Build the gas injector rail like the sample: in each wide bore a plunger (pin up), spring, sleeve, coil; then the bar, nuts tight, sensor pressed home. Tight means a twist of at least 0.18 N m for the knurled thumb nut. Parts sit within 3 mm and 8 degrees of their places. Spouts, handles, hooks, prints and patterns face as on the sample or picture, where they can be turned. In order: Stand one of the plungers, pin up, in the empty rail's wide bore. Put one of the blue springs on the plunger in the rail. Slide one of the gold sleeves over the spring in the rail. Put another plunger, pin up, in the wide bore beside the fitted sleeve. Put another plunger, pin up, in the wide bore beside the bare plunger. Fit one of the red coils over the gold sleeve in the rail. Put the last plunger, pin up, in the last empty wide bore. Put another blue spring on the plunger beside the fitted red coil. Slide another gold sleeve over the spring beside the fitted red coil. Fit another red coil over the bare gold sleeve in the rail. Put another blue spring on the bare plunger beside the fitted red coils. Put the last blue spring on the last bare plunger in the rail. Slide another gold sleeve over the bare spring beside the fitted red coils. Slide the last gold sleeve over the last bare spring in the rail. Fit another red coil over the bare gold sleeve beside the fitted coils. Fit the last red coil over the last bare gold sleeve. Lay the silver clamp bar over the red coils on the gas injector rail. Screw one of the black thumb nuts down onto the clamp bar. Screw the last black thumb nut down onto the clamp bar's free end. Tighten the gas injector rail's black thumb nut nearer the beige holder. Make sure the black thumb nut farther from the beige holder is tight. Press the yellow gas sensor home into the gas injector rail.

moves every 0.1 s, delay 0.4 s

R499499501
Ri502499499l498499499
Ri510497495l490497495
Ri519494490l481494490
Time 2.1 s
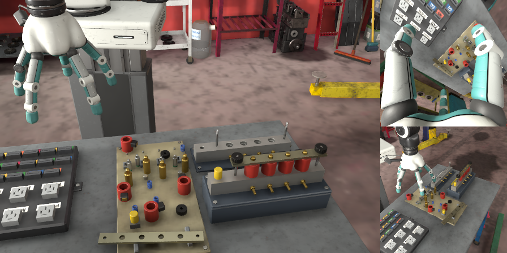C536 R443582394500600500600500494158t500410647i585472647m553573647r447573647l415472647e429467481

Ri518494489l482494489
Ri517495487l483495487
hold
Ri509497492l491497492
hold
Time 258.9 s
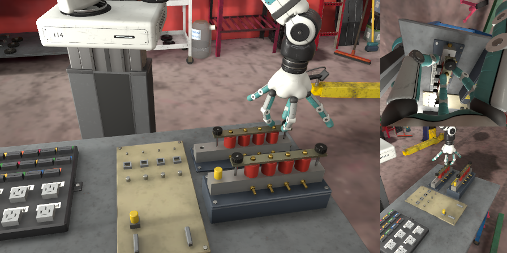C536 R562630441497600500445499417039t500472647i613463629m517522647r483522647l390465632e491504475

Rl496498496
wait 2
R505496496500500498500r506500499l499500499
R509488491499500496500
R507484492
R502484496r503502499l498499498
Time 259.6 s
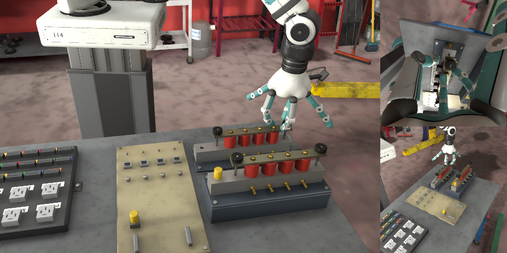C536 R561630441496600500444498417038t500474647i613463629m516522647r484521647l388464630e491504475

R499489500r497500500
R498493501r496500500l498499498
R499496501
hold
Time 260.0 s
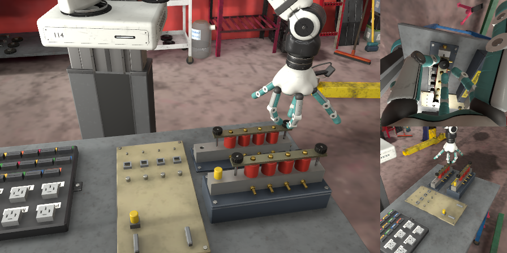C536 R564626439500600500444500417036t500474647i613463629m516522647r489521646l389464631e491503475

hold
hold
R499496501t500501500
R498491501500499500500t500507497i498501502m496495498r503495498l502501501
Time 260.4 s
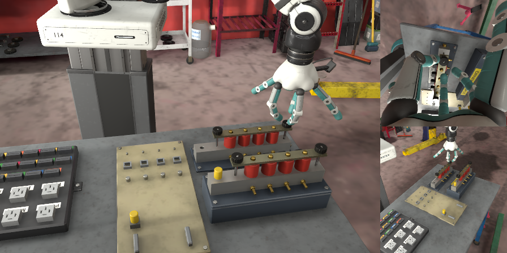C536 R564623439500600500444500417037t500474647i613463629m516522647r485521646l387463629e489501476

R498482501500497500500t500502500i500500501m499499500r500499500l501500500
R496475500500493500500t500504499m498497499r502497499l501500500
R492476499500482500500t500510495i496501504m494492496r506492496l503501503
R487481499500470500500t500501500i501500500m500499500r500500501l499500499
R484489498500459500500t500495502m502502501
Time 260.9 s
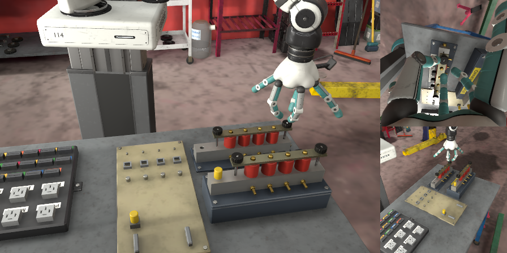C536 R564621439500600500445500416031t500477645i612464630m514520646r486519646l389464630e489500476

R482496498500453500500
R481499498500450500500l499500499
R481499498500449500500m501501501l500500501
R481499497500449500500
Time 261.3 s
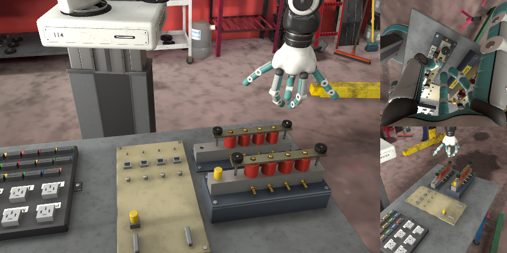C536 R562613438500600500468500405020t500483643i611464631m511515644r489515644l390464631e484494477

R481499497499449500500l500499500
R480499498499449500500l501500500
R480499498500449500500
R481499498500450501500l497499497
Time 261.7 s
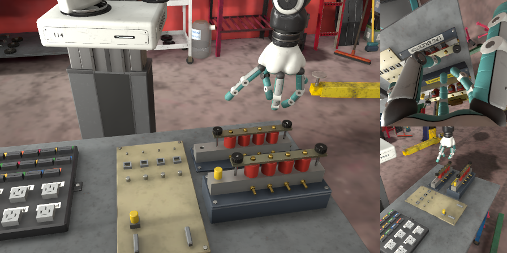C536 R554612437501600500539500408031t500476646i612464630m514519646r486519647l387464629e480490477

R481499497499450501500l496499496
R481499497499449500500
R481500498500449500500
R481499498500449500500l498499498
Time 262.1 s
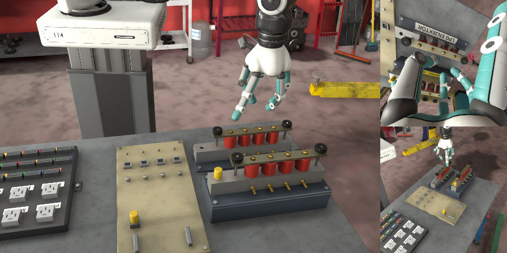C536 R545612435501600500595499468032t500476646i612464630m515519647r486519647l391464633e476486477

R481499498500449500500
R480499498500449500500
R481499498499449500500l496499497
R481499498499449500500
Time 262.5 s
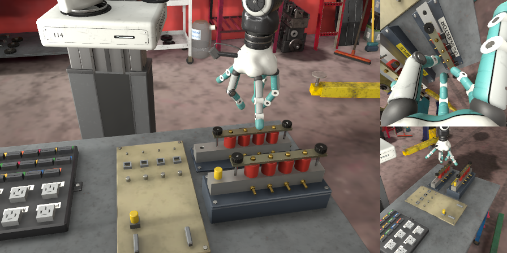C536 R537612434501600500591499541032t500476646i612464630m515519647r486519647l390464632e472484477

R481499498499449500500l498500498
R481501497499450500500
R481504498500451501500
R483513498500456501500
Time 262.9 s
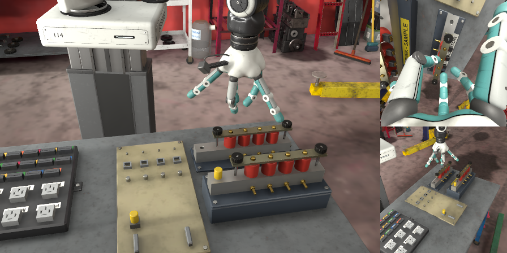C536 R530612433501600501546499589032t500476646i612464630m515519647r486519647l389464631e468481477

R486522498500463500500
R490527499500475500500
R494527500499487500500
R498520501
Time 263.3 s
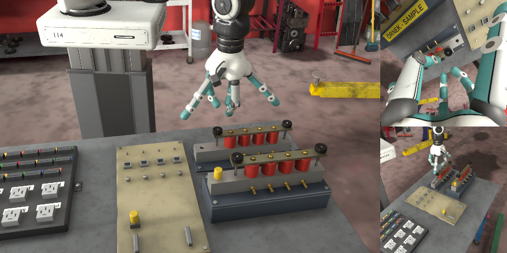C536 R522614431500600501467500594032t500476646i612464630m515519647r486519647l387464629e464479476

R499511502500499499500
hold
hold
hold
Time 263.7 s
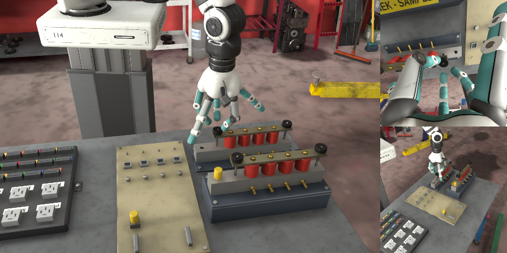C536 R518625430500600500439500579032t500476646i612464630m515519647r486519647l387464629e468483472

hold
R500502500
R500505500
R499506501
R499504501
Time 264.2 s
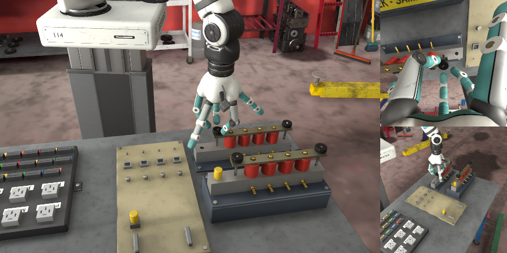C536 R518627431500600500439500579032t500476646i612464630m515519647r486519647l387464629e469484471

hold
R499500501
Rt500501500m499499500r501499500
Rt500504500m497496500r503496500
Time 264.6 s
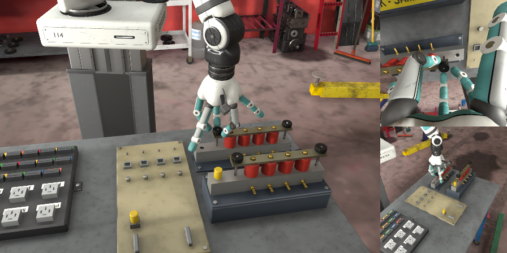C536 R519629431500600500439500579032t500476646i612464630m515519647r486519647l387464629e470486470

Rm497496500
R499500501t500504500m497496500r503496500
Rt500504501m497496500r500499500
Rt500504500m499500499
Rt500506496i500500499m496495496r504494496l501500501
Rt500517489i498500502m490486490r511485490l505501505
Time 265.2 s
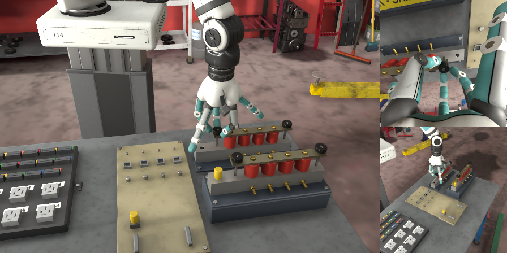C536 R519630431500600500439500579025t500479646i612464630m513517647r488517647l387464629e470486470

Rt500522485i495501504m487481487r514481486l506502505
Rt500521486i494502505m487483488r513482487l506502505
Ri494502505l506502505
Ri494502505l506502505
